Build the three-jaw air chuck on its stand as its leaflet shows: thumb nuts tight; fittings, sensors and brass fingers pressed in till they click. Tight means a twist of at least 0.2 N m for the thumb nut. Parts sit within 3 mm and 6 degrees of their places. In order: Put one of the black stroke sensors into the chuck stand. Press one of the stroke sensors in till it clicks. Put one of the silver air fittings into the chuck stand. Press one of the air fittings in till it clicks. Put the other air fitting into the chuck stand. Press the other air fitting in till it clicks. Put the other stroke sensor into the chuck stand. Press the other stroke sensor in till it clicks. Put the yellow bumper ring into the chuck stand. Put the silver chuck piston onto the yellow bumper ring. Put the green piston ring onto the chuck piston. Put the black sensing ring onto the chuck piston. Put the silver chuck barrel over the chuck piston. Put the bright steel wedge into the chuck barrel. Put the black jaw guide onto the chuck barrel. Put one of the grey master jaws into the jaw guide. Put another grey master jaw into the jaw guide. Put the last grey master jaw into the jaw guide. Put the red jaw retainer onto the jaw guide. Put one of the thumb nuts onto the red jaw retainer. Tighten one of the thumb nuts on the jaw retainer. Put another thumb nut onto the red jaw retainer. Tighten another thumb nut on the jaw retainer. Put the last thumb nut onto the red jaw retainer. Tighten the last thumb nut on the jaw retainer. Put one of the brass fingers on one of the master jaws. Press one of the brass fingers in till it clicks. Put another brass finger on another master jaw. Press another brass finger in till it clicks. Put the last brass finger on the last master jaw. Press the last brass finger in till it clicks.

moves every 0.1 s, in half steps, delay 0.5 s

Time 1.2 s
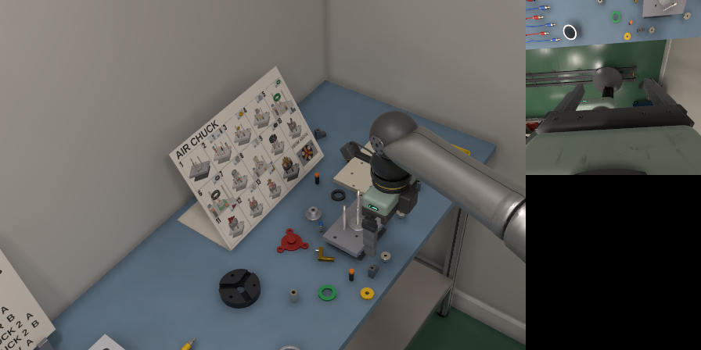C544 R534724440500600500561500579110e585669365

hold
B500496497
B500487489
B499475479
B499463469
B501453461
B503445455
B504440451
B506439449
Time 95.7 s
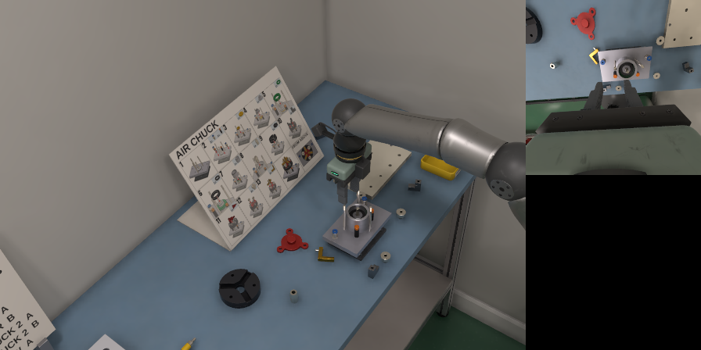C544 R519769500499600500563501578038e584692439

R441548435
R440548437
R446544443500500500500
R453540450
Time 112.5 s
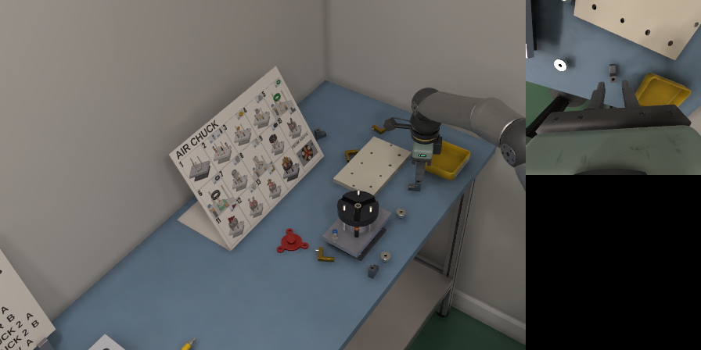C544 R574799549499600500523500597030e603705471

R499532497499500497500
R498540499
R500538500500500500500e489516507
R500528500
R500514500
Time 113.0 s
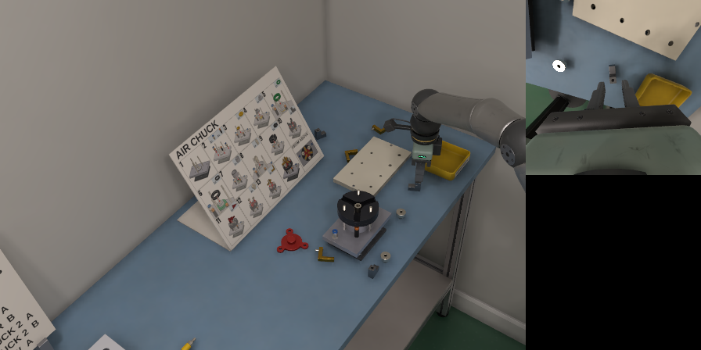C544 R574799549499600500523500597030e602705471

hold
hold
R500500500500500500476
hold
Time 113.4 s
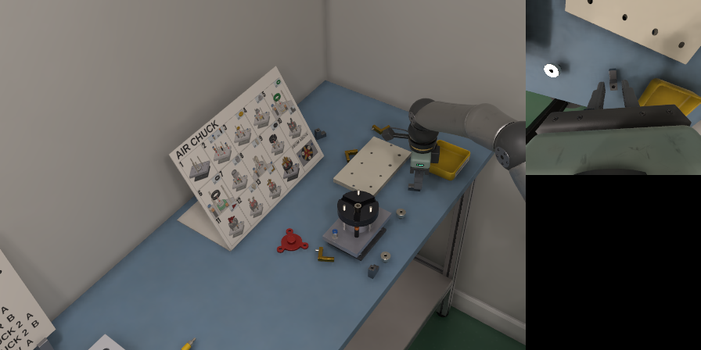C544 R574807549501600500523500597030e600709473

hold
hold
R498496499
R498480499
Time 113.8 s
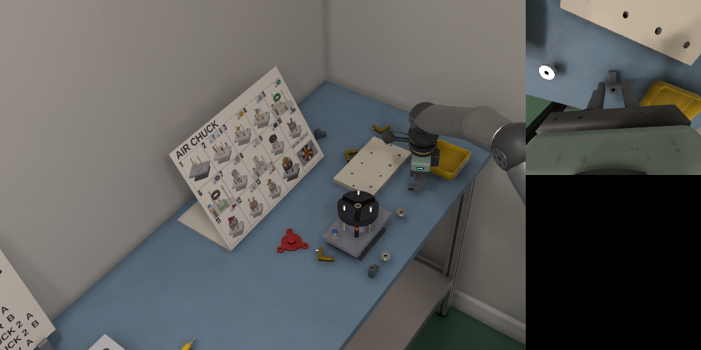C544 R574808549500600500523500597030e600709473

R497460498500498500500
R489436488500494500500
R477420476500490500500
R462420462500482500500
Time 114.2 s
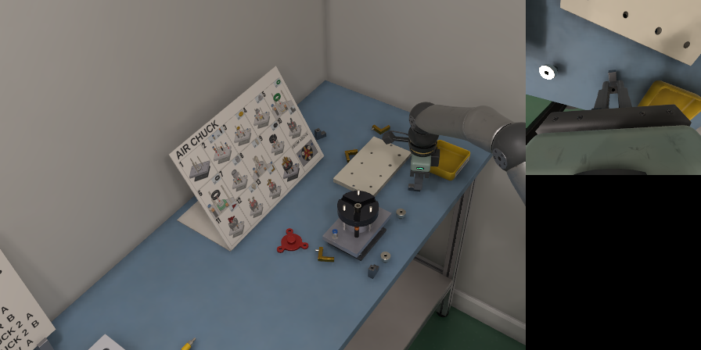C544 R573808549500600500523500597014e600709473

R451430453500476500500
R441444444500472500500
R436456436500470500500
R434462435500468500500
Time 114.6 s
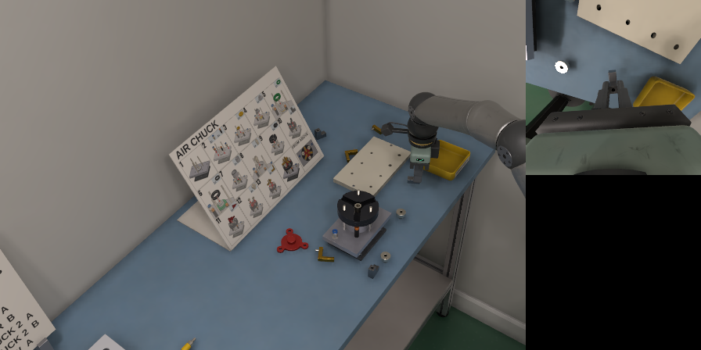C544 R571795546500600500519500598014e601702468

R434462435500468500500
R436462436498468499500
R437466439497470501500
R448480451499476502500
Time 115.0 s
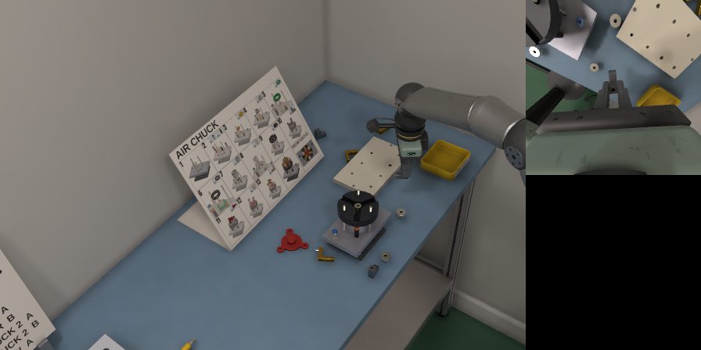C544 R558782534500600500498500600014e600695458

R461498461500482500500
R477514476500488500500
R490524489
R498516499
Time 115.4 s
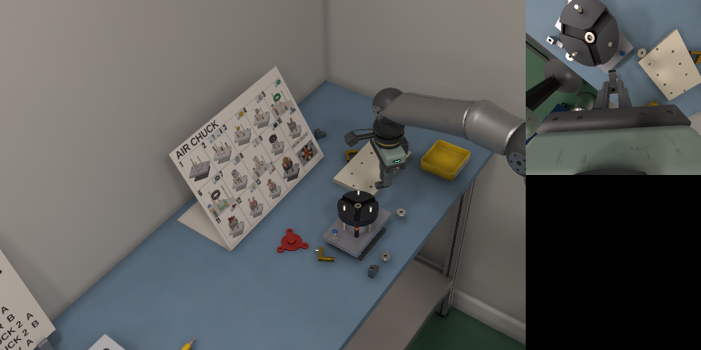C544 R544774520500600500474500596014e597691451

hold
hold
R502506501
R503510499499498502500
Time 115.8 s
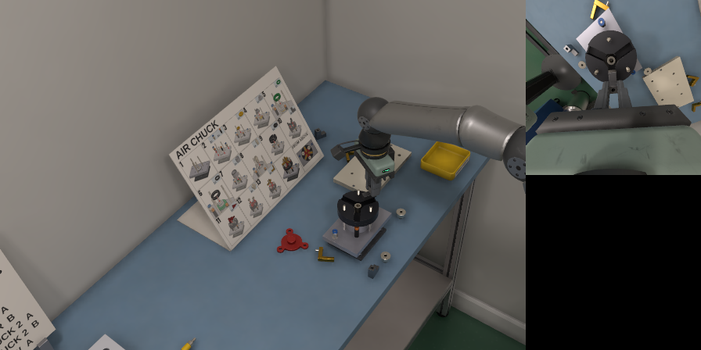C544 R538776514500600500465500594014e595691450

R501512498
R500512500
R500514500
R500514500
R500510500
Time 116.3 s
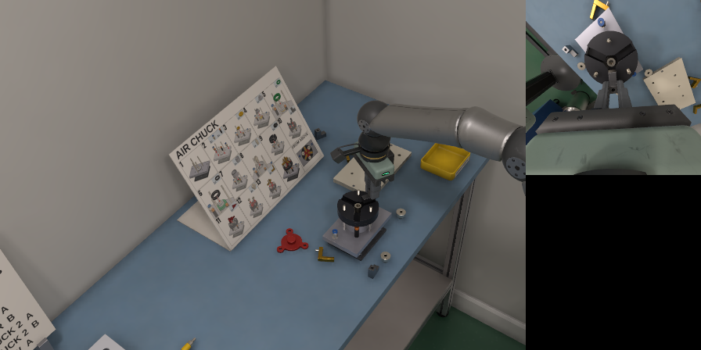C544 R538778514500600500464500593014e596691450

R500508500
hold
hold
R500502500500500500510
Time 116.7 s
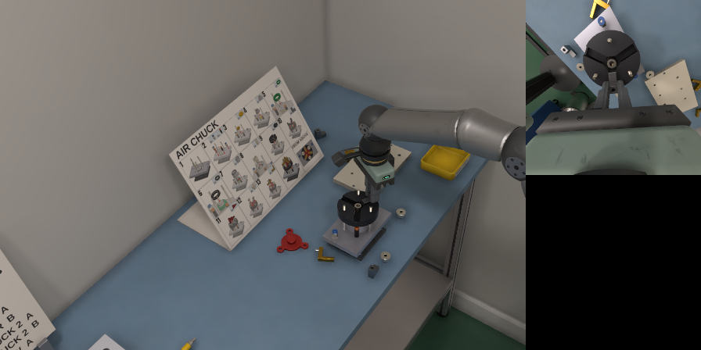C544 R538781514499600499464500593014e595692451

R500502500500500500508
hold
hold
R500496500
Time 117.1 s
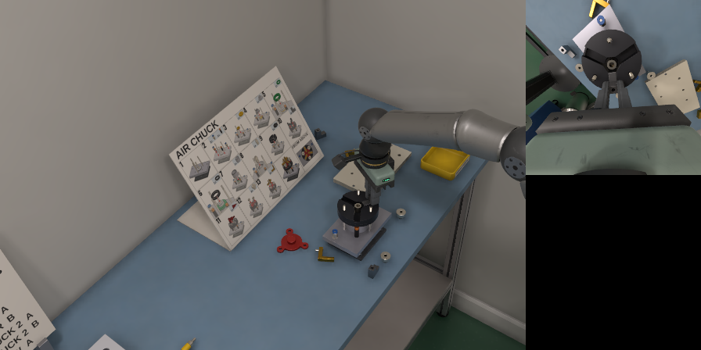C544 R538782514499600499464500593014e595692451

R500480500
R501460498500502500500
R499450490500510500500
R496454476500520500509
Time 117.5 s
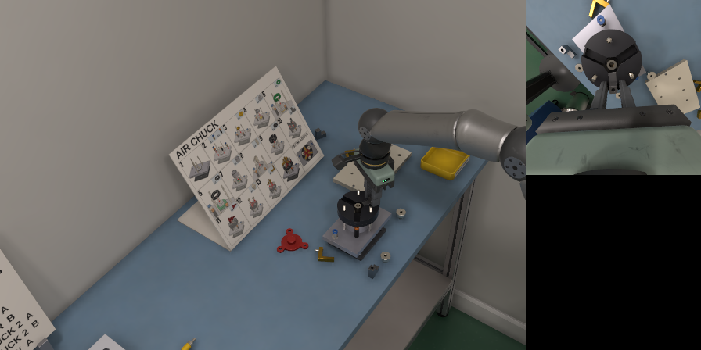C544 R538782514499600499464500593022e595692451

R495476455501536498500
R492502436501550498500e496474450
R492514426500556500500e496476450
R492518426500560500500e498480454
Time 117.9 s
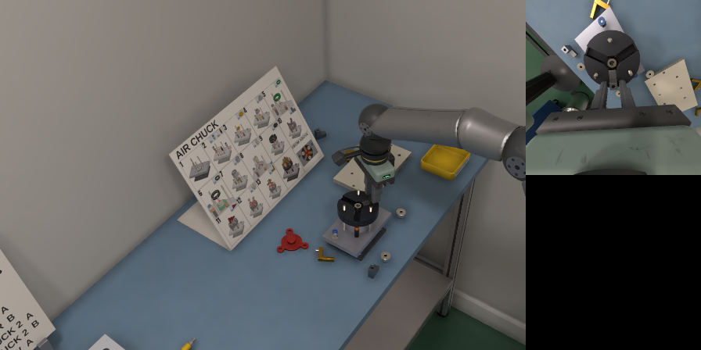C544 R538776513499600500466500594022e596690449

R495520429498560499500
R493526428498558499500
R494544435500554500500
R494562445500544500500
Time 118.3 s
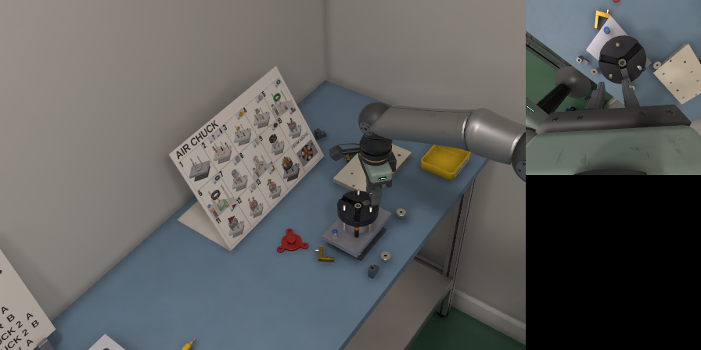C544 R537773502500600500496500600031e596684439

R497576467500528500500
R498580487
R499564497498502499500
R500540500
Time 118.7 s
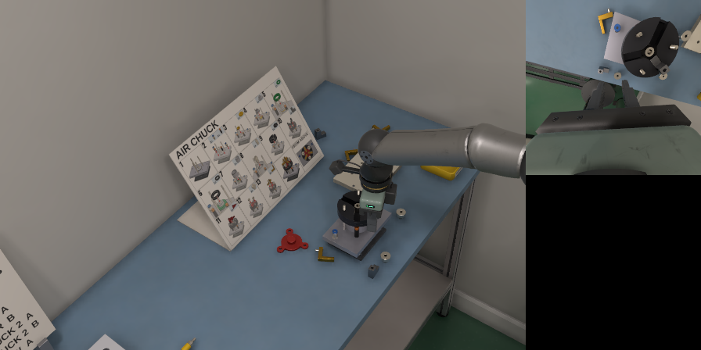C544 R535778486500600500540500592031e596681431

R500518500
hold
hold
R498516499502500501500
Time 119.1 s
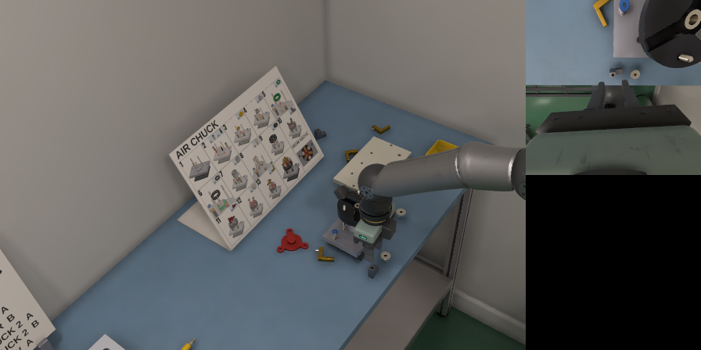C544 R534795480500600500556500583031e590685432

R498534499
R499540497
R500538500
R502526501
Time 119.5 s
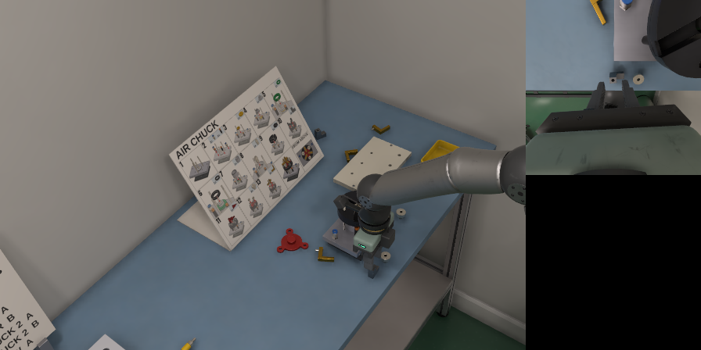C544 R534799480500600500556500583031e589686433

R500512500499500502476
R500504500
hold
hold
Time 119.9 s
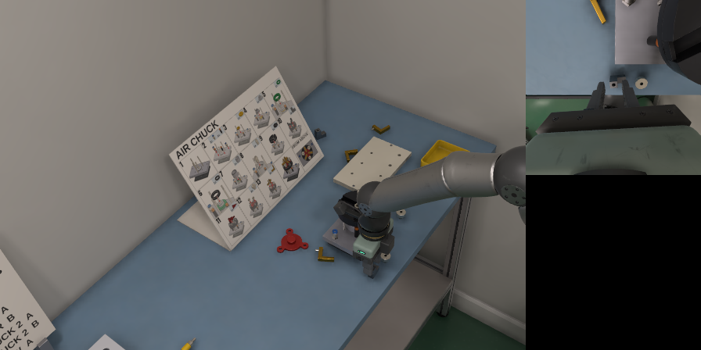C544 R534806480500600500556500583031e586689435

R502498501
R502480501
R500456500500498500500
R498426503
